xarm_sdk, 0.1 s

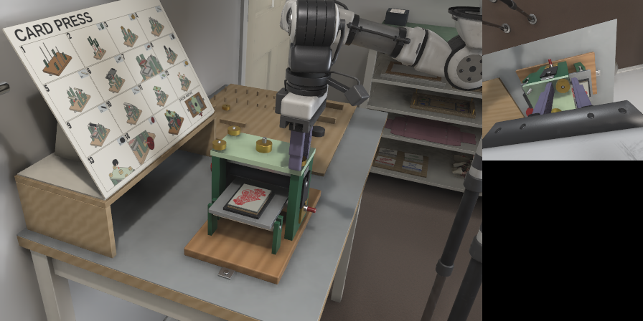R 500 424 187, 0 0 -100, 2 100 0, 35. Base. Camera 357 1095 550, 30 -82 -48, -93 -37 4
arm.set_servo_cartesian([500.4, 424.3, 186.8, -179.9, -0.2, 178.7])
arm.set_gripper_position(272)
base.move(0.0, 0.0, 0.0)

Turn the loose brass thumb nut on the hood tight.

arm.set_servo_cartesian([500.6, 424.4, 186.3, -180.0, -0.2, 207.7])
base.move(-0.1, -0.1, 0.0)
